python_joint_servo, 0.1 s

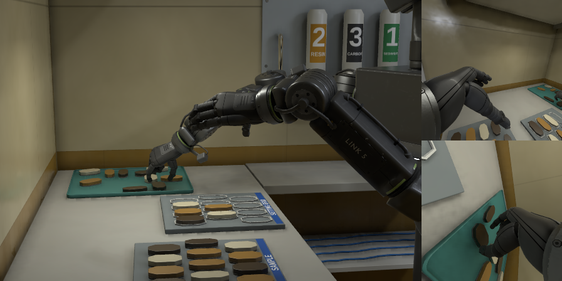R joints 106 91 -122 110 35 -64 40, 442 -554 836, -13 -51 -85, 97 -24 0, 27, tips 13 12 105, 13 67 106, 6 36 63, -8 34 56, -18 33 50. L joints 60 25 -31 96 78 -62 33, 575 9 1078, -9 -78 -62, -87 36 -33, 81, tips 13 10 103, 18 -89 104, 3 -89 105, -11 -90 102, -24 -88 86. Torso joints 621. Base. Camera 1124 960 1256, -48 -86 -19, -87 49 0
right.servo_j([1.851, 1.595, -2.123, 1.923, 0.610, -1.123, 0.703])
right.gripper.move(0.027)
right.move_thumb(0.013, 0.012, 0.105)
right.move_index(0.013, 0.067, 0.106)
right.move_middle(0.006, 0.036, 0.063)
right.move_ring(-0.008, 0.034, 0.056)
right.move_little(-0.018, 0.033, 0.050)
left.servo_j([1.051, 0.436, -0.542, 1.671, 1.365, -1.080, 0.579])
left.gripper.move(0.081)
left.move_thumb(0.013, 0.010, 0.103)
left.move_index(0.018, -0.089, 0.104)
left.move_middle(0.003, -0.089, 0.105)
left.move_ring(-0.011, -0.090, 0.102)
left.move_little(-0.024, -0.088, 0.086)
torso.move(0.621)
base.move(0.000, 0.000, 0.000)

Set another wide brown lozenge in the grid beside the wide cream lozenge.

right.servo_j([1.833, 1.562, -2.133, 1.893, 0.596, -1.155, 0.786])
right.gripper.move(0.028)
right.move_little(-0.018, 0.033, 0.051)
left.servo_j([1.051, 0.437, -0.541, 1.673, 1.365, -1.080, 0.579])
